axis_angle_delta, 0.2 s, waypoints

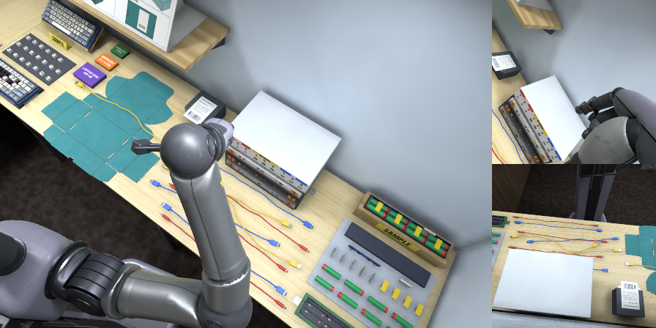R 357 -288 569, 0 0 -100, 100 0 0, 60, tips 13 -11 103, 13 88 104, 5 37 62, -9 34 56. Base. Camera 81 -431 1130, 44 12 -89, 36 -93 5

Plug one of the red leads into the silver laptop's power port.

position: 1.5 0.5 -1.3; rotation: -0.25 0.85 0.47 1.7; gripper: 6.0; thumb: 0.0 0.0 0.0; index: 0.0 0.1 0.0; middle: 0.0 -0.1 0.1; ring: 0.0 0.0 0.0
